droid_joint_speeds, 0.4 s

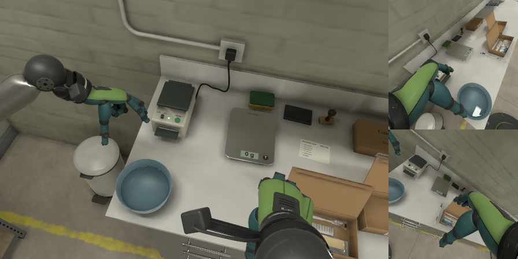R joints 109 24 -69 97 -96 91 -132, 504 0 405, 0 0 -100, 89 46 0, 96, tips 15 -12 123, 21 106 124, 4 106 125, -13 107 122, -28 104 102. L joints 48 82 -24 107 99 -76 32, 475 376 276, -9 -42 -90, -100 2 9, 96, tips 15 12 123, 23 -106 124, 6 -106 125, -10 -40 66, -21 -39 60. Camera 323 -18 880, 39 39 -84, 74 -68 3

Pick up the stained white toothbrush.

[0.00, 0.00, 0.00, 0.00, 0.00, 0.00, 0.00, 0.00, 0.000, 0.000, 0.000, 0.000, 0.000, 0.000, 0.000, 0.000, 0.000, 0.000, 0.000, 0.000, 0.000, 0.000, 0.000, 0.58, -0.73, -0.85, -0.51, -0.02, 0.23, -0.81, 0.00, 0.000, 0.000, 0.000, 0.000, 0.000, 0.000, 0.000, 0.000, 0.000, 0.000, 0.000, 0.000, 0.000, 0.000, 0.000]
